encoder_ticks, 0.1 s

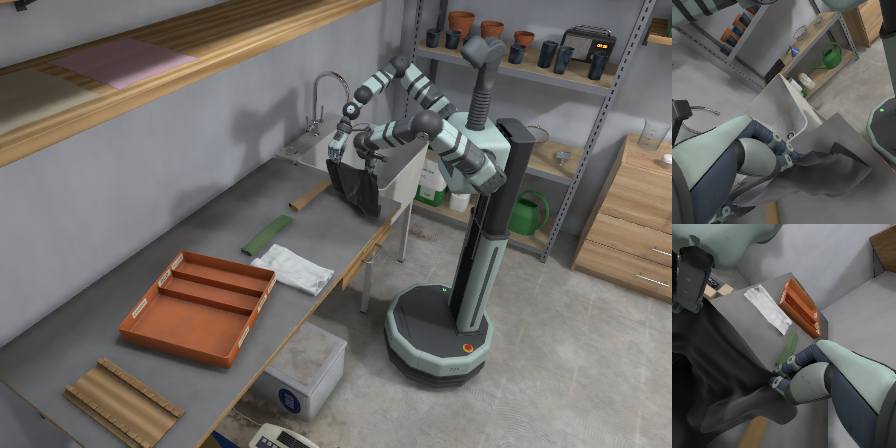R joints 135 43 42 108 29 -15 -68, 518 -161 1069, 0 1 -100, 67 74 1, 0, tips 15 36 102, 18 45 106, 4 39 105, -10 38 102. L joints 134 2 38 97 -14 -43 -79, 399 -76 1068, -2 0 -100, 44 90 -1, 0, tips 8 -37 103, 17 -38 104, 1 -45 106, -10 -37 101. Torso joints 782. Base. Camera 740 1450 2039, -11 -78 -62, -99 11 3
3584,2538,2527,3272,2374,1872,1279,0,15,36,102,18,45,106,4,39,105,-10,38,102,3570,2066,2484,3146,1891,1555,1152,0,8,-37,103,17,-38,104,1,-45,106,-10,-37,101,782,0,0,2048

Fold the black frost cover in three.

3527,2496,2534,3239,2341,1899,1286,0,18,66,84,15,18,93,5,31,99,-10,38,102,3540,2071,2447,3135,1883,1559,1113,0,18,-70,82,15,-20,93,4,-33,99,-9,-35,100,782,0,0,2048
